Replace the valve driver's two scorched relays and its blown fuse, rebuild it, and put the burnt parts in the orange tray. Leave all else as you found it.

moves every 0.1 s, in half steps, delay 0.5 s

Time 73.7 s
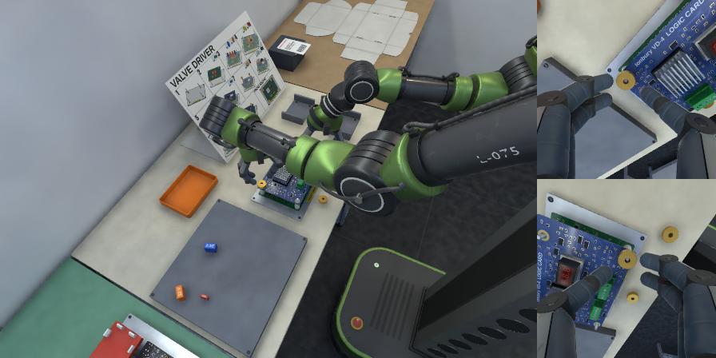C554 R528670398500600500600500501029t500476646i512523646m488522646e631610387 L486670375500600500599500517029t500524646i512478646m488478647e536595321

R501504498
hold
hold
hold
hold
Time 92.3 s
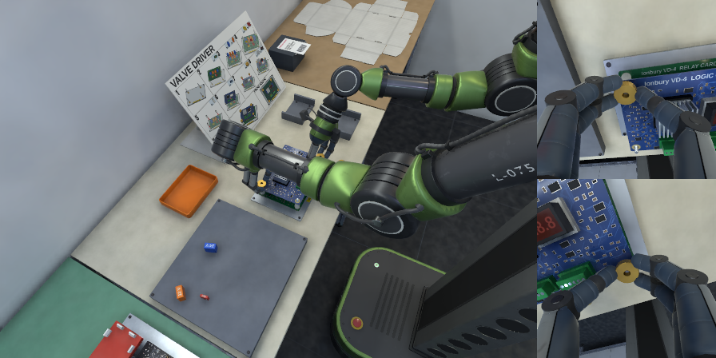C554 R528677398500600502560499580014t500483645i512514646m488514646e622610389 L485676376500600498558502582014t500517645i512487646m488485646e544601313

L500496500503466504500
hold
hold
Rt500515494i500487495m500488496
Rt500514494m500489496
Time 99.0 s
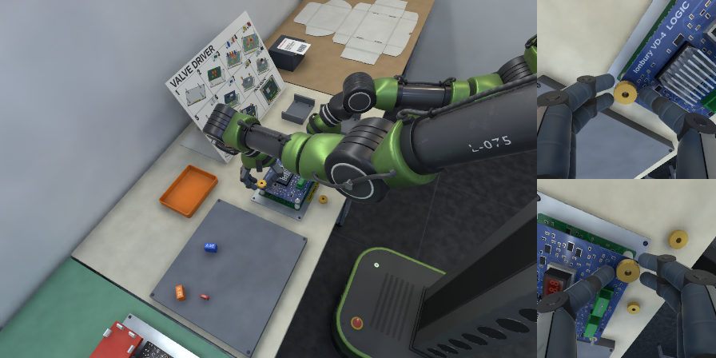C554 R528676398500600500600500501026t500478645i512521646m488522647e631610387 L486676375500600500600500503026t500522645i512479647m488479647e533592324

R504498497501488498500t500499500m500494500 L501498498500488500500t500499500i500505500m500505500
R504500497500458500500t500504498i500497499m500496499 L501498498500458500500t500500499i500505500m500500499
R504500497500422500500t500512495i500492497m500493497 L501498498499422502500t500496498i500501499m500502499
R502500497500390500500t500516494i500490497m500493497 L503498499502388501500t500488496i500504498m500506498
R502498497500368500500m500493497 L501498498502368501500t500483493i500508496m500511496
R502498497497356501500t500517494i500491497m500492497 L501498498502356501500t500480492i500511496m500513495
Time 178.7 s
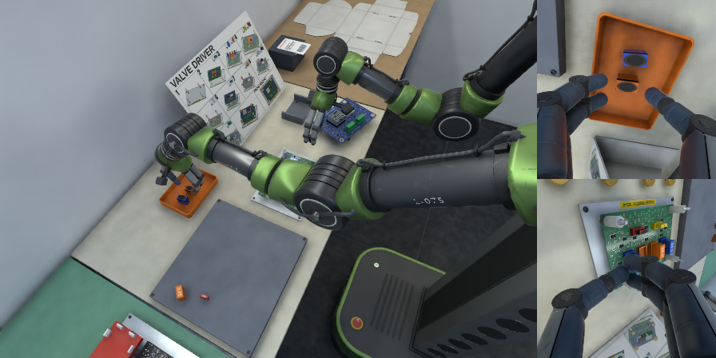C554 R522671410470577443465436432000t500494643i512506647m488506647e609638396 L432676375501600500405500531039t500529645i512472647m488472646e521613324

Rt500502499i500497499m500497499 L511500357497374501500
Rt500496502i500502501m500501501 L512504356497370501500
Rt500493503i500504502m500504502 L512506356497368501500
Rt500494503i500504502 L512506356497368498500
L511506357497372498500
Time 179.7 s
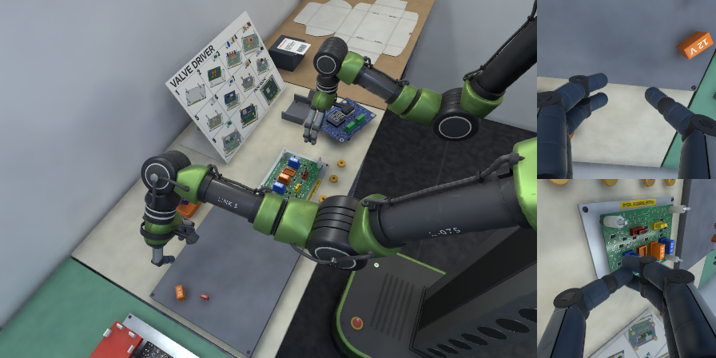C554 R522671410470577443465436432000t500498641i512504646m488504646e609638396 L436672323499600502463501407039t500529645i512472647m488472646e525622309

Rt500525483i500478487m500478487 L504498489498490499500
Rt500517489i500485491m500485491
Rt500509495i500491495m500491495 L503498499
Rt500502499i500497499m500497499
Rt500496502i500501501m500501501 L502500501
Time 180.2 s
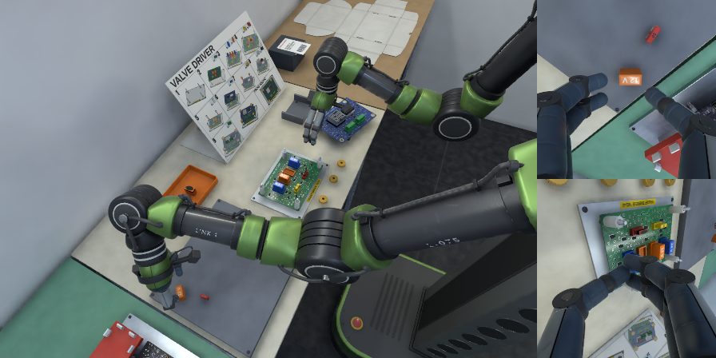C554 R522671410470577443465436432000t500497642i512504646m488504646e609638396 L438673303499600500523501403039t500529645i512472647m488472646e519619302

Rt500493503i500504502m500504502 L504512500500494500500
L506526501501490498500
L506534501501490498500
Rm500503501 L504534500500492500500
L503532499
Rt500496502i500502501m500502501 L503528499
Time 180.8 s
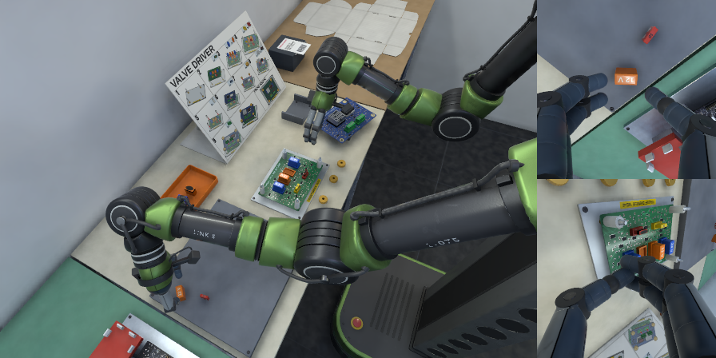C554 R522671410470577443465436432000t500499640i512502645m488502645e609638396 L438673303500600500525500403039t500529645i512472647m488472646e519618302

L504520500500498500500
Rt500503499i500497499m500496499
Rt500515492i500487493m500486493
Rt500525484i500479487m500478487
Rt500522486i500481489m500481489
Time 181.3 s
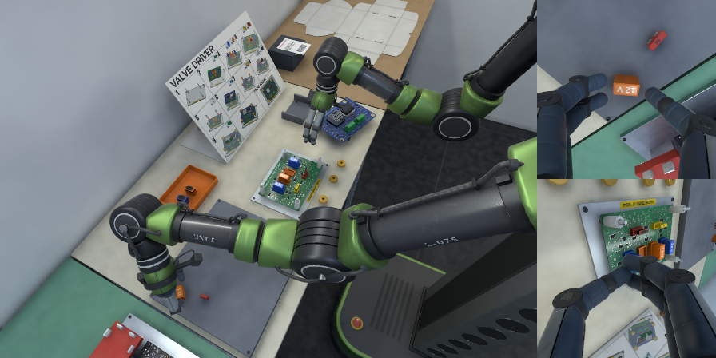C554 R522671410470577443465436432000t500496642i512505646m488505646e609638396 L438680303500600500531500405039t500529645i512472647m488472646e518618302

Rt500512493i500488494m500488494
Rt500505498i500494498m500494498 Lt500496500i500504500m500504500
Rt500499501i500499500m500499500 Lt500488500i500512500m500511500
Rt500494503i500503502m500503502 Li500512500m500511500
Rt500494503i500503502m500503502 Lt500498500i500502500m500501500
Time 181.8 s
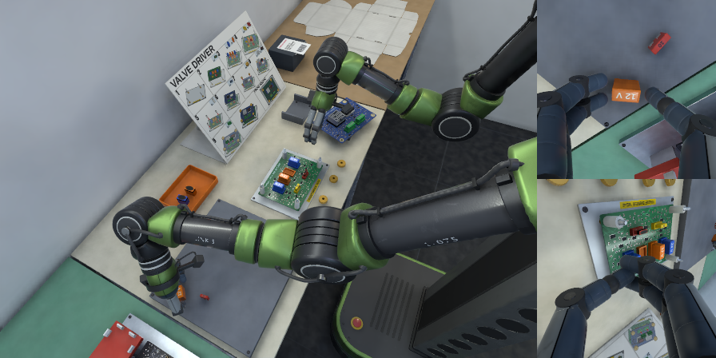C554 R522671410470577443465436432000t500501639i512501644m488501644e609638396 L439682303500600500531500405039t500529645i512472647m488472646e517617302

Rt500494502i500503501m500503501 Lt500495497i500504498m500504498
Lt500489495i500508496m500508497
L502496501t500486495i500510497m500511497
Rt500498501 L502486501t500488496i500510497
Rt500510495i500491496m500491496 L502476501
Rt500521488i500482490m500482490 L503468499500502500500
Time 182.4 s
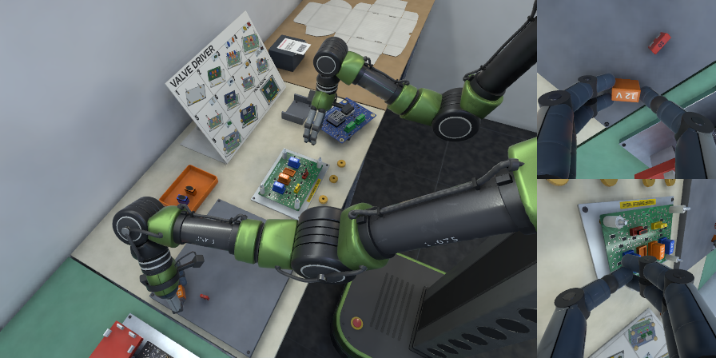C554 R522671410470577443465436432000t500498641i512504646m488503646e609638396 L438682303500600500531500405026t500522646i512479647m488479647e517617302

Rt500526483i500478487m500478487 L503468499
Rt500517490i500485492m500485492 L503474499
Rt500509496i500491496m500491496
Rt500502499i500497499m500497499
Rt500496502i500502501m500501501
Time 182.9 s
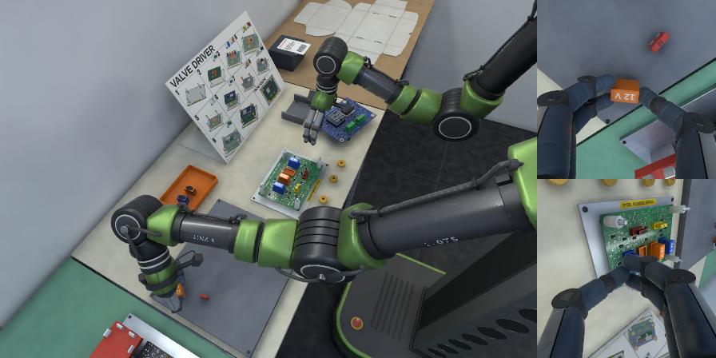C554 R522671410470577443465436432000t500496641i512503646m488503646e609638396 L438680303500600500531500405022t500519644i512480646m488480646e518617302

Rt500493503i500504502m500504502
Ri500504502
Rm500503501 L503496499500504500500
L503482499500524500500
L504468497502550501500
L509458496502582501500
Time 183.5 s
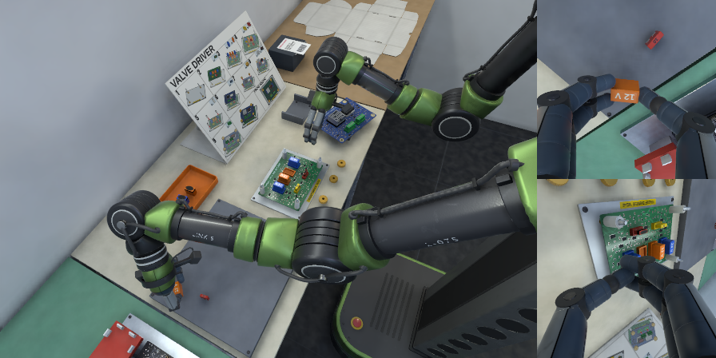C554 R522671410470577443465436432000t500499640i512503645m488502646e609638396 L438676303500600500531500405022t500519644i512480646m488480646e518618302

L516456493502606501500
Rt500510495i500491496m500492496 L525462489499624502500
Rt500521488i500482490m500483490 L533468486499632502500
Rt500525483i500478487m500478487 L546474496499638502500
Rt500517489i500485491m500485491 L557480513499636502500
Rt500508496i500491496m500491496 L569486548499620502500t500490497m500511496
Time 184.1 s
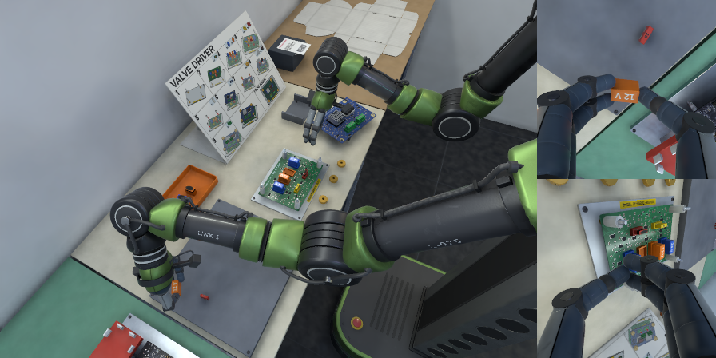C554 R522671410470577443465436432000t500494642i512506647m488505647e609638396 L438673303500600501510501400022t500519644i512480646m488480646e521621301

Rt500502499i500496499m500496499 L579492583499600502500
Rt500496502i500501501m500501501 L585496610499576502500
Rt500493503i500504502m500504502 L588502625500558500500
L588504629500546500500
L587506631501540498500
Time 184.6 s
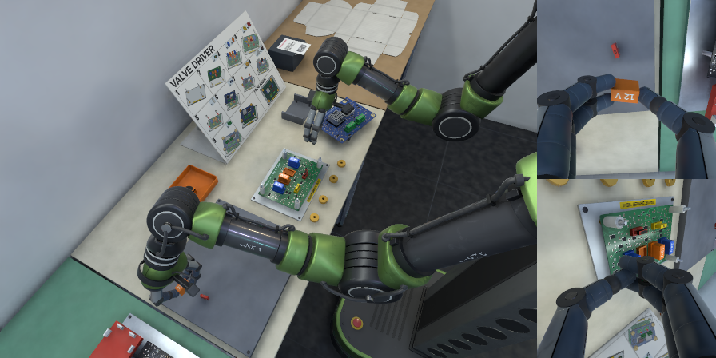C554 R522671410470577443465436432000t500501639i512501644m488501644e609638396 L445667302501600501429502429022t500519644i512480646m488480646e539632297

L587504631501538498500
L587504631501538498500
L587506631501538498500
Rt500510495i500492496m500492496 L587506631502540497500
Rt500521488i500483490m500483490 L584506632502540497500
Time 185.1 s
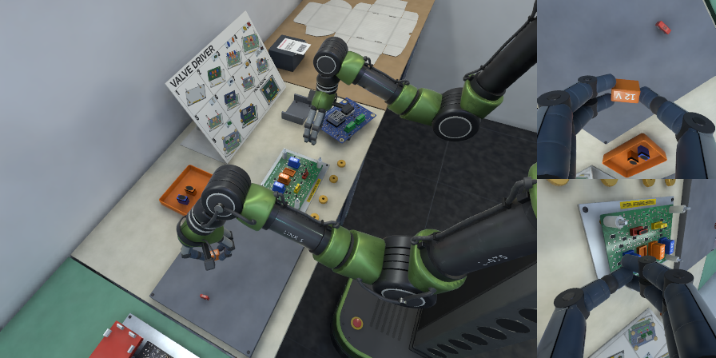C554 R522671410470577443465436432000t500498641i512503646m488503646e609638396 L461666322501600500403500476022t500520645i512480646m488480646e555637298

Rt500525484i500478487m500478487 L584504632502538497500
Rt500517490i500485492m500484492 L584504632501538498500
Rt500508495i500491496m500491496 L585504630501538498500
Rt500502499i500496499m500496499 L585504630501538498500
Rt500496502i500501501m500501501 L585506627502538497500
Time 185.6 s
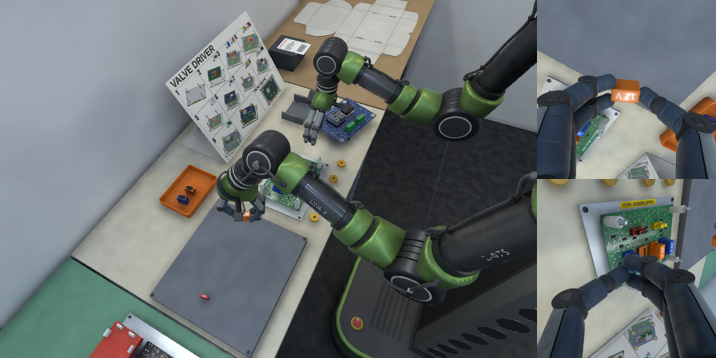C554 R522671410470577443465436432000t500495642i512505647m488505646e609638396 L477668348501600499400501503022t500520645i512480646m488480646e561638301

Rt500493503i500504502m500504502 L574512613502534497500
L563520592503528499500
L541534562503518499500
L525546533503510499500
L511548513
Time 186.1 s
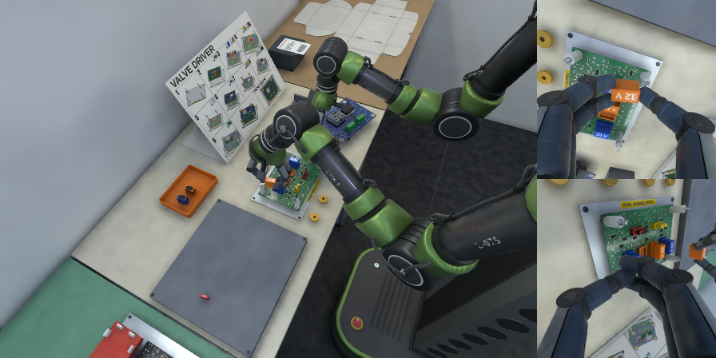C554 R522671410470577443465436432000t500500640i512502645m488501645e609638396 L493669374502600498404502529022t500520645i512481646m488480646e563637307

Rt500504498i500496498m500497498 L503542502
Rt500515492i500487493m500487493 L501528498
Rt500525485i500478488m500479488
Rt500521487i500481489m500481490
Rt500512493i500488494m500488494
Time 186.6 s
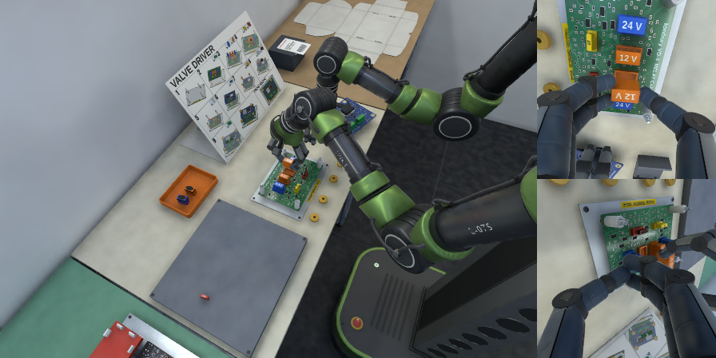C554 R522671410470577443465436432000t500495642i512505647m488505647e609638396 L504674392503600498411503545022t500520645i512481646m488480646e563636313

Rt500505497i500494497m500494497
Rt500500501i500499500m500499500
Rt500494503i500504502m500504502
Rt500494503m500504502
Ri500503501
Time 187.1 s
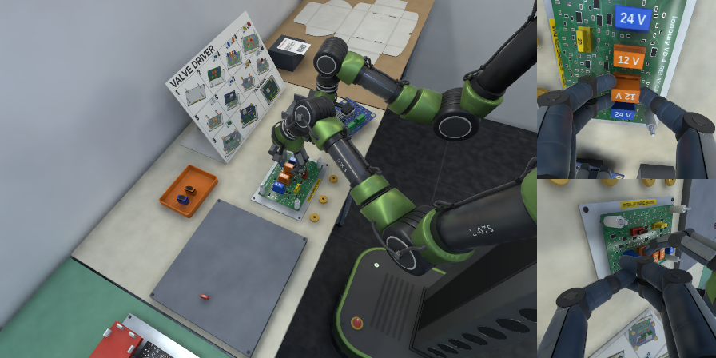C554 R522671410470577443465436432000t500501639i512500645m488501644e609638396 L505680392503600499411503546022t500520645i512481646m488480646e563636312

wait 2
L501500498499502502500
L501500498498502503500
Rt500503498i500496498m500496498 L501502498
Rt500515491i500487493m500486493
Rt500524484i500479488m500478488 L502504497
Rt500521486i500482489m500481489
Rt500512493i500488494m500488494 L501506498
Rt500505497i500494497m500494497 L501506498
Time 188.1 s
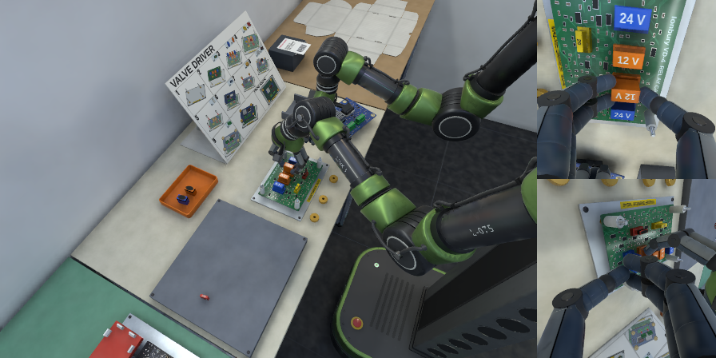C554 R522671410470577443465436432000t500495643i512505647m488505647e609638396 L505680392502600499411503546022t500520645i512481646m488480646e564636312

Rt500499501i500499501m500499500 L501506498
Rt500494503i500504502m500504502 L501506498
Rt500494503i500504502m500504502
hold
Rt500495502
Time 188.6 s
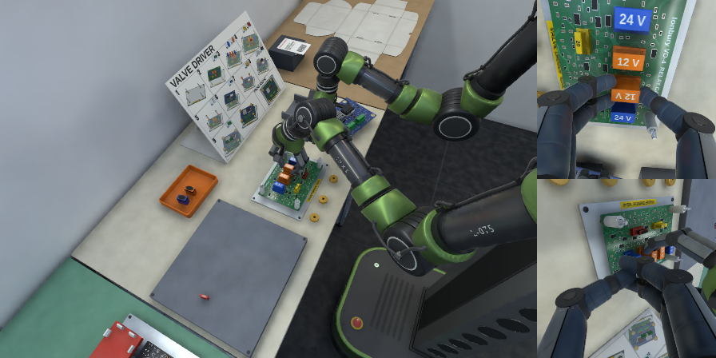C554 R522671410470577443465436432000t500501639i512500644m488500644e609638396 L505681392502600498412502547022t500520645i512481646m488480646e564636312

hold
Ri500502501
Rt500498501
Rt500510495i500492496m500492496 Lt500487495i500511496m500512496
Rt500521488i500483490m500483490 L501504498t500483493i500514495m500515494
Rt500525484i500478487m500479487 L501508498t500482493i500515495m500516494
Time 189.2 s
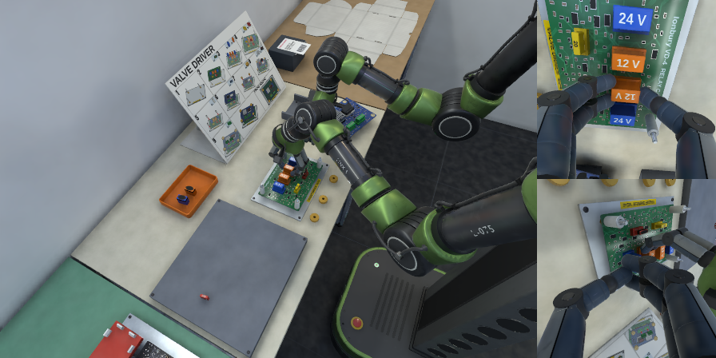C554 R522671410470577443465436432000t500497641i512504646m488503646e609638396 L505682392502600498411502546022t500520645i512481646m488480646e564636312

Rt500517490i500485491m500485491 L501512498
Rt500508496i500491496m500491496 L501516498
Rt500502499i500497499m500496499 L501520498
Rt500496502i500502501m500501501 L502522497
Rt500493503i500504502m500504502 L502522497
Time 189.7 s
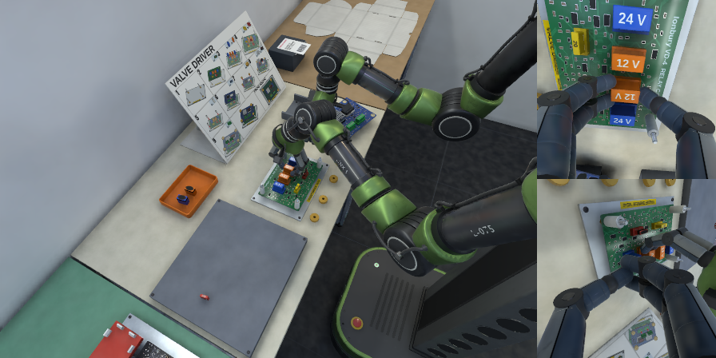C554 R522671410470577443465436432000t500500639i512502645m488501645e609638396 L505682392502600498411502546021t500519644i512481646m488480646e564636312

Ri500504502 Lt500482493i500515495m500515496
L502514497
L502510497
L502504497
L502498497
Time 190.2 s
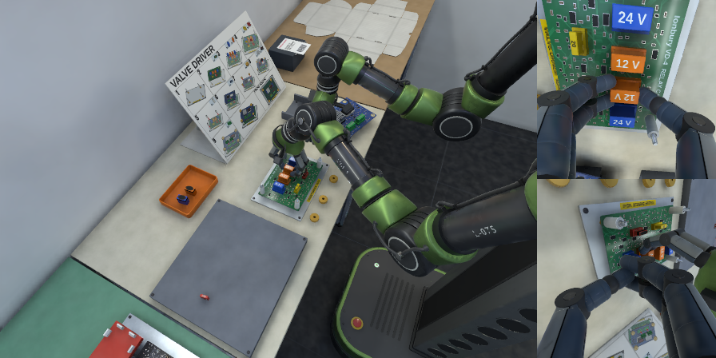C554 R522671410470577443465436432000t500499640i512502645m488502645e609638396 L505683392501600498411502547021t500519644i512481646m488480645e564636312

Rt500510496i500491496m500492496 L504494497
Rt500520488i500482490m500483490 L504492497
Rt500525484i500478487m500478487 L504490497
Rt500517489i500485491m500484491
Rt500509496i500491496m500491496 L501492498
Rt500502499i500497499m500497499 L501494498
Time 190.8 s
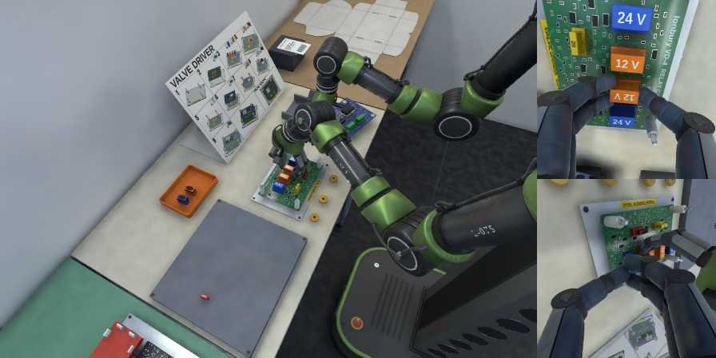C554 R522671410470577443465436432000t500494642i512506647m488505647e609638396 L504682392502600498411502546021t500518644i512481646m488480646e564636312

Rt500496502i500502501m500501501
Rt500493503i500504502m500504502
hold
hold
L501500498
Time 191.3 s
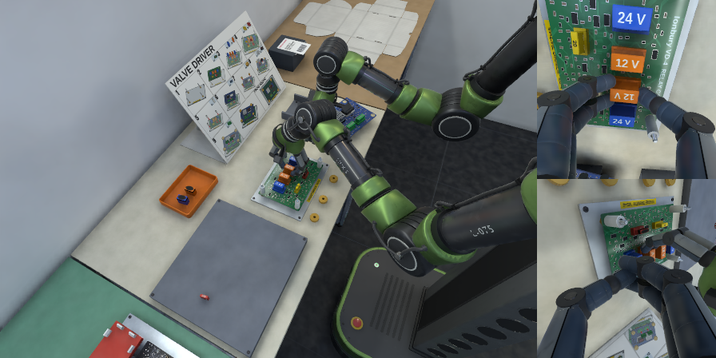C554 R522671410470577443465436432000t500501639i512500644m488501644e609638396 L505681392502600498411502546021t500518644i512480646m488480646e564636312

Ri500502501 L501504498
L501506498
Rm500502501 L501506498
hold
Rt500504498i500496498m500497499
Rt500515492i500487493m500487493
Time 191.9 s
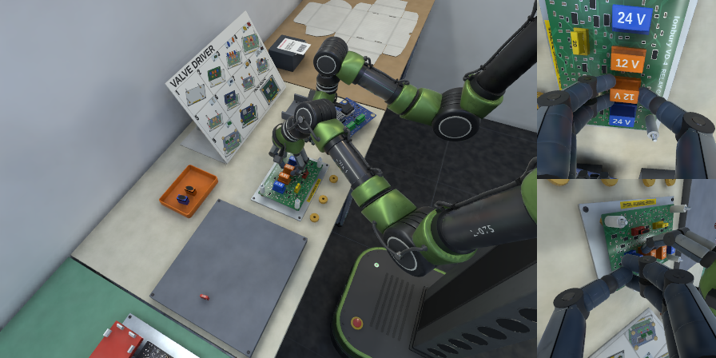C554 R522671410470577443465436432000t500497641i512504646m488503646e609638396 L505681392502600498411502546021t500518644i512480646m488480646e564636312

Rt500525484i500479487m500479487
Rt500521487i500481489m500481489
Rt500512493i500488494m500488494
Rt500505497i500494497m500494497 Lt500486495i500512496m500512496
Rt500499501i500499500m500499500 Lt500495499i500504499m500504499
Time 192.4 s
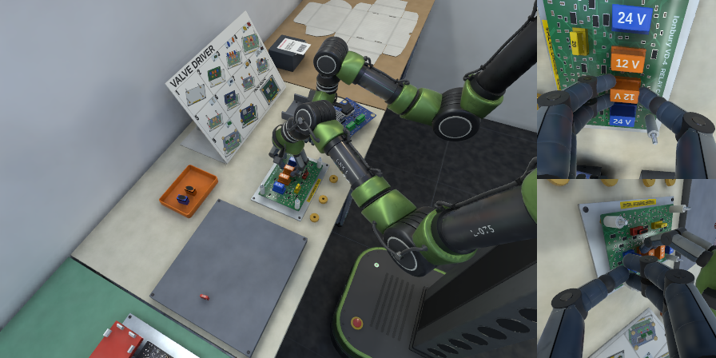C554 R522671410470577443465436432000t500494642i512505647m488505647e609638396 L505682392502600498411502546021t500519644i512480646m488480646e564636312

Rt500494503i500503502m500504502 Lt500501500i500499500m500499500
Rt500494503i500504502 Lt500502500i500498500m500498500
Rt500494502 Lt500503500i500497500m500497500
Rt500495502m500502501 Lt500504500i500496500m500496500
Lt500507501i500493500m500494500
Li500495500
Rt500504499i500496498m500496498 Lm500497500
Rt500516492i500486493m500487493 Lt500502500
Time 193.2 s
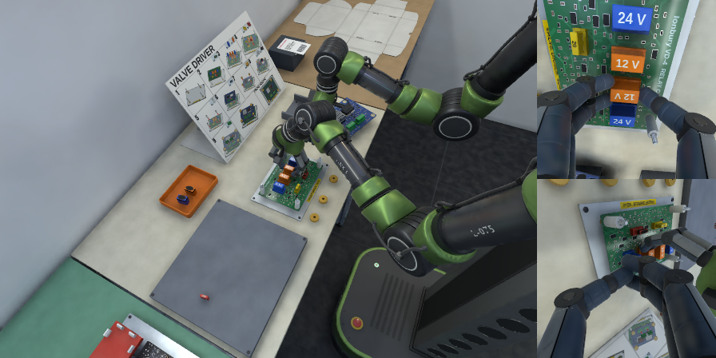C554 R522671410470577443465436432000t500498641i512503646m488504646e609638396 L505682392502600498411502546025t500521644i512478646m488478646e564636312

Rt500525484i500478487m500479487
Rt500522486i500481489m500481489 Lt500501500
Rt500513493i500488494m500488494 L501494498
Rt500506497i500494497m500494497 L503472499
Rt500500501i500499500m500499500 L506448497
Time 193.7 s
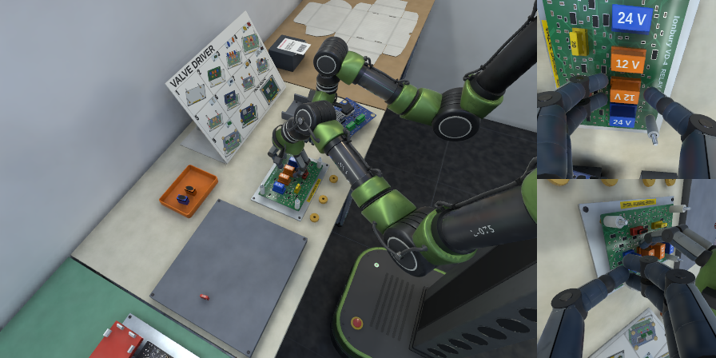C554 R522671410470577443465436432000t500495642i512504646m488504646e609638396 L505682392502600498411502546038t500528645i512472647m488472646e564636312

Rt500494503i500503502m500503502 L527438492499500497500
Rt500494503i500503502m500503502 L550444484497500494500
Ri500503501 L566464480496500491500
L568480481496500491500
L550492484
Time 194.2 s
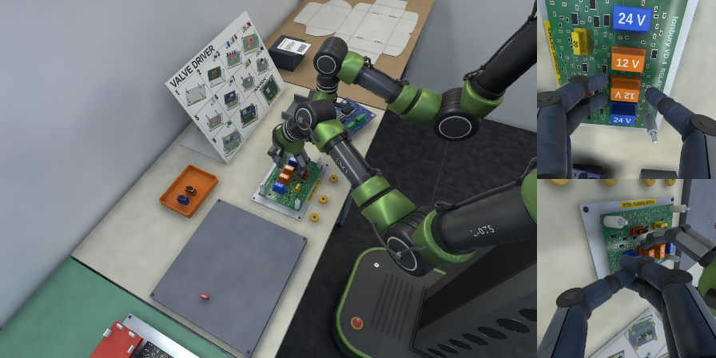C554 R522671410470577443465436432000t500500640i512501645m488501645e609638396 L505681392502600498411502546039t500529645i512472647m488472646e564636312

Rt500496501
hold
hold
hold
hold
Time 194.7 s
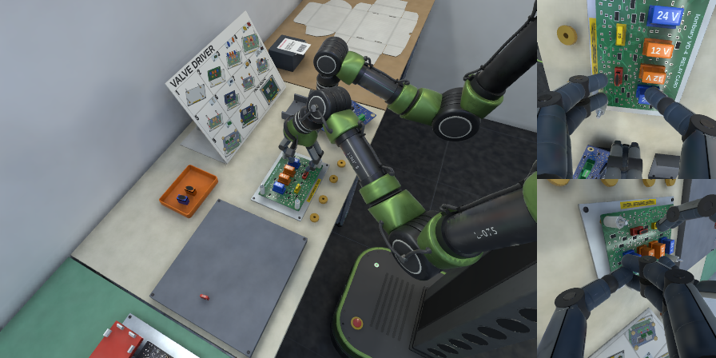C554 R522671410470577443465436432000t500498641i512504646m488504646e609638396 L514672390505600497412506546039t500529645i512472647m488472646e566637310

R499506474t500509496i500491496m500492496 L504518497t500497500i500504500m500504500
R498516451t500519488i500482490m500484490 L505534498501500498500t500489500i500511500m500511500
R495534435t500524484i500478487m500479487 L505548498t500495499i500504499m500504499
R495548435t500516490i500485492m500485492 L504546497t500499500i500502500m500502500
R497560452t500508496i500491496m500492497 L504542497t500498500i500502500m500502500
R499562472t500502499i500497499m500497499 L501534498t500492498i500507499m500507499
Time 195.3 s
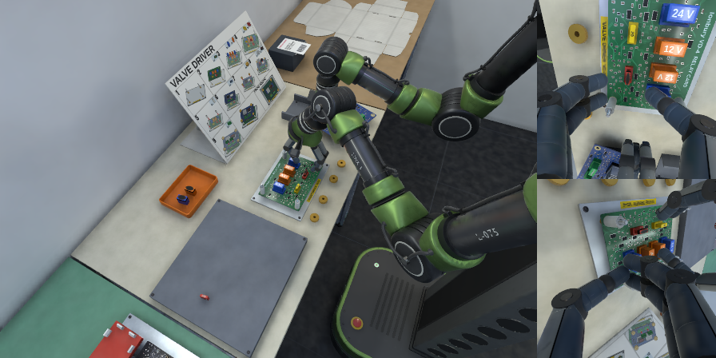C554 R522671410470577443465436432000t500495642i512505647m488505647e609638396 L517672389507600496412508546039t500529645i512472647m488472646e567637309

R501554489t500496502i500501501m500502501 L500524500t500498500i500502500m500502500
R502544497t500493503i500504502m500505502 Lt500499500i500501500m500501500
R503536499i500504502m500504502 Lt500493498i500506498m500506498
R501530498 Lt500486495i500513496m500513496
R500520500t500495502 Lt500483493i500515495m500515495
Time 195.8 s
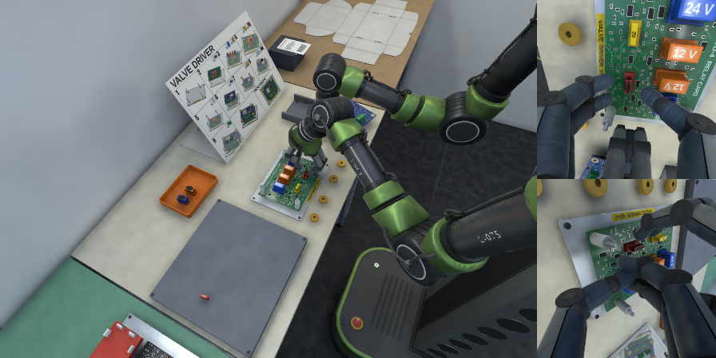C554 R521678400470577443464436432000t500501639i512500644m488501644e612638393 L517680389508600496412508546028t500523645i512478646m488478646e568638308

Rt500498502i500499500m500499500 L501500498t500487494i500512496m500512496
R501514498t500498502i500498499m500498499 Lt500511505i500492503m500492503
Rt500498503i500497499m500497499 Lt500513506i500490504m500490504
Rt500498503i500496499m500496499 Lt500514506i500489504m500489504
Rt500498503 Lt500506503i500495502m500495502
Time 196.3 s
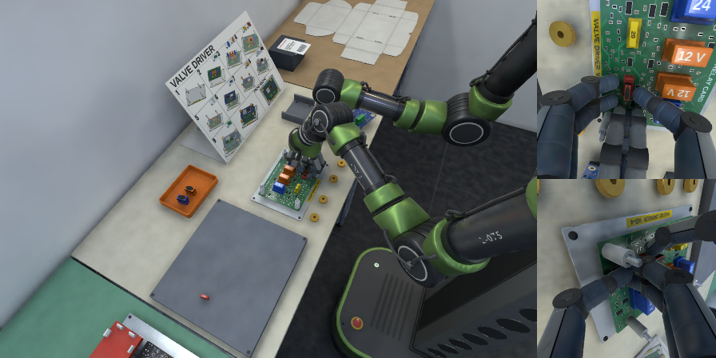C554 R521686399470576443465435432000t500498640i512504646m488505647e613639392 L517683389507600496412508546009t500513642i512486645m488486645e568638307

Rm500495498 Lt500498501i500505500m500504500
Rt500498502i500495498m500494498 Lt500495500m500506499
Rt500497501m500495498 Lt500493499i500507499m500506499
Rt500498502i500494498m500494498 Lt500493499i500506499m500506499
Lt500494500i500506500m500505500
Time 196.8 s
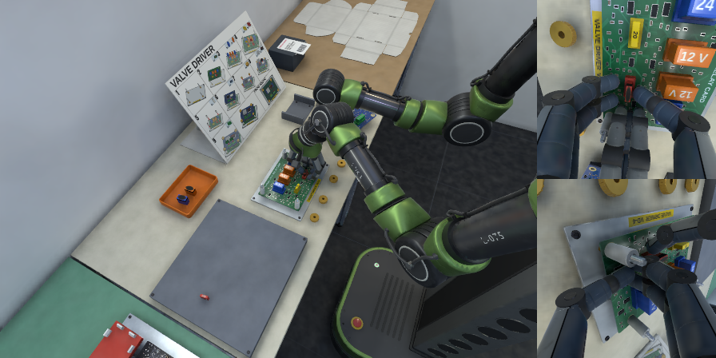C554 R521687399470576443465435432000t500500640i512506647m488507647e613639393 L518683389507600496412508546017t500517645i512482647m488483647e568638307

Lt500499500i500505500m500504500
Li500505500m500504500
Lt500501499i500500499m500505500
hold
Lt500497499i500502499m500500499
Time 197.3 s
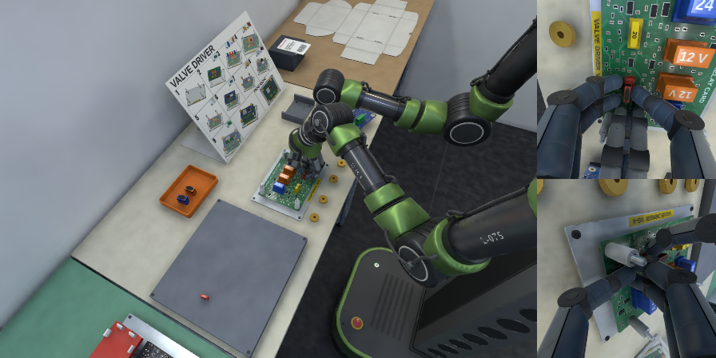C554 R521687399470576442465435432000t500501641i512506647m488507647e613639393 L517683389507600496412508546007t500512646i512488647m488487646e568638307

Lt500492497i500506498m500502498
Lt500488495i500509497m500505497
Lt500486494i500510496m500508496
L501494498t500488495m500509497
L501488498
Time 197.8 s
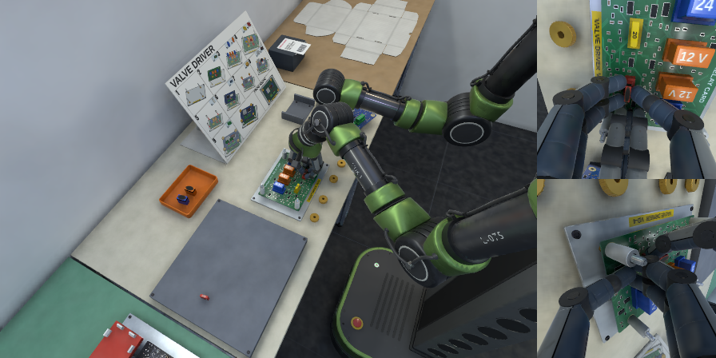C554 R521687400470576442465435432000t500501641i512506647m488507647e613639393 L517683389507600496412508546004t500513646i512491646m488493647e568638307

L501484498m500508497
L500482500
L498474499
L498464499
L498454499
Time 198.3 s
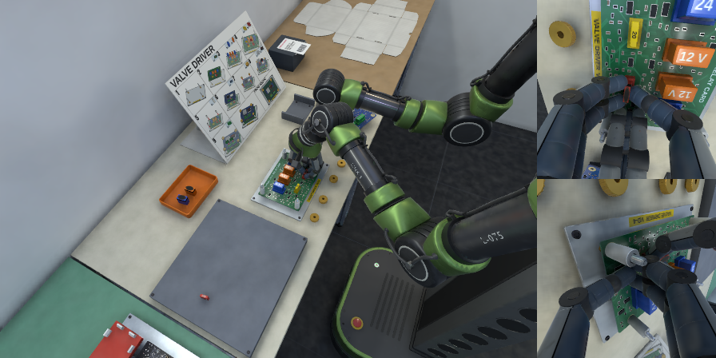C554 R521687400470576442465435432000t500501641i512506647m488507647e613639393 L517683389507600496412508546001t500510645i512492646m488492646e568638307

L500452500
L501462498
hold
hold
hold
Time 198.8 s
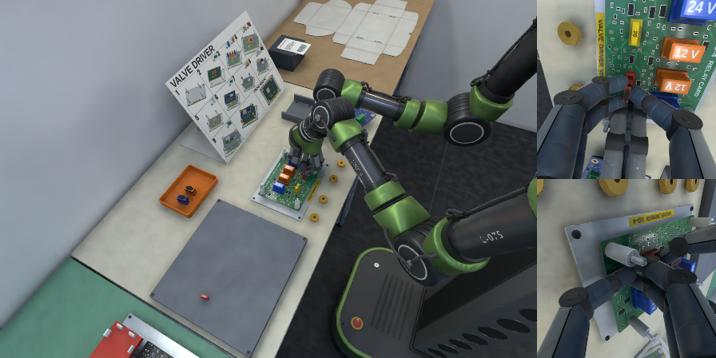C554 R521687400470576442465435432000t500501641i512506647m488507647e613639393 L517679389507600496412508546001t500510645i512493646m488492646e568638308

hold
hold
hold
L498502499
hold
